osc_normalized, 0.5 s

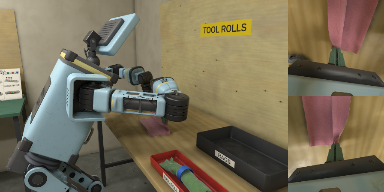R 474 -117 72, 20 4 -98, 97 15 20, 2. L 500 109 70, 17 -4 -98, -96 23 -18, 2. Base. Camera -80 -1161 501, 37 90 -24, 92 -39 -2

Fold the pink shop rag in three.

[-0.246, 0.010, -0.112, 0.034, -0.109, 0.470, 0.98, -0.219, 0.029, -0.113, -0.052, -0.102, -0.528, 0.95, 0.000, 0.000, 0.000]
